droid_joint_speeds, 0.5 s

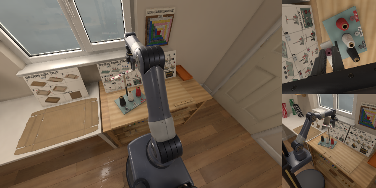R joints 0 48 44 0 87 78, 650 -5 1066, 2 -1 -100, -98 -20 -1, 14. Torso joints 513. Base. Camera 14 130 1533, 60 -19 -78, -31 -95 0

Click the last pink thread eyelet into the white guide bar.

[0.00, 0.01, 0.04, 0.00, -0.05, 0.00, 0.93, -0.001, 0.000, 0.000, 0.000]
